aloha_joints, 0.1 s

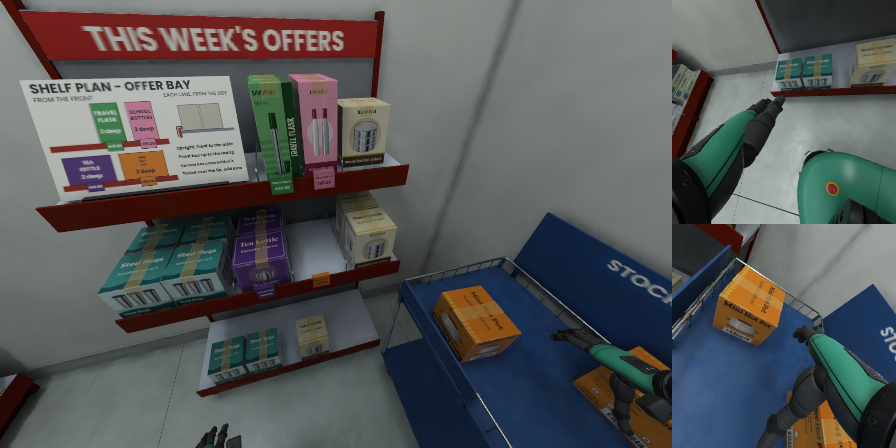R joints -48 42 40 104 73 -44 -26, 281 -537 859, 1 1 -100, 100 0 1, 96, tips 15 -36 106, 21 130 106, 4 130 108, -13 131 104, -31 125 83. L joints -12 53 -59 98 -17 -48 135, 167 259 623, -4 -32 -95, -65 -71 27, 29, tips 56 -104 75, 26 -143 97, 4 -153 102, -18 -145 97, -40 -123 85. Torso joints 355. Base. Head 0 36. Camera 100 -1 1426, 79 0 -61, 0 -100 0
[-0.212, 0.922, -1.037, 1.702, -0.294, -0.846, 2.364, 0.31, 0.056, -0.104, 0.075, 0.026, -0.143, 0.097, 0.004, -0.153, 0.102, -0.018, -0.145, 0.097, -0.040, -0.123, 0.085, -0.834, 0.738, 0.693, 1.807, 1.273, -0.771, -0.456, 1.00, 0.015, -0.036, 0.106, 0.021, 0.130, 0.106, 0.004, 0.130, 0.108, -0.013, 0.131, 0.104, -0.031, 0.125, 0.083, 0.355, 0.000, 0.000, 0.000, 0.001, 0.627]

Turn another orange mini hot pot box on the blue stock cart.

[-0.207, 0.921, -1.037, 1.697, -0.284, -0.842, 2.357, 0.30, 0.056, -0.104, 0.075, 0.026, -0.143, 0.097, 0.004, -0.153, 0.102, -0.018, -0.144, 0.098, -0.040, -0.122, 0.086, -0.828, 0.744, 0.686, 1.807, 1.263, -0.772, -0.443, 1.00, 0.015, -0.036, 0.106, 0.021, 0.131, 0.107, 0.004, 0.131, 0.109, -0.013, 0.131, 0.104, -0.031, 0.125, 0.083, 0.355, -0.041, -0.011, -0.024, 0.002, 0.627]
